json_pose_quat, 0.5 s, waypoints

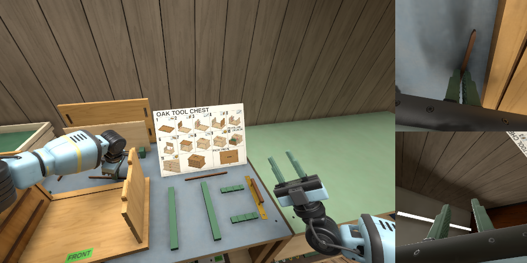R 450 -215 279, 65 44 62, 14 73 -67, 38. L 568 387 21, 0 26 -97, -100 -1 -1, 6. Base. Head 2 36. Camera 137 3 590, 81 3 -59, 4 -100 0
{"right": {"position": [0.450, -0.215, 0.279], "rotation": [0.880, -0.316, 0.300, -0.189], "gripper": 0.038}, "left": {"position": [0.568, 0.387, 0.021], "rotation": [0.093, -0.705, 0.697, 0.090], "gripper": 0.006}, "base": [0.000, 0.000, 0.000], "head": [0.036, 0.627]}

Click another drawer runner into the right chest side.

{"left": {"position": [0.569, 0.388, 0.047], "rotation": [0.090, -0.702, 0.701, 0.086], "gripper": 0.000}}
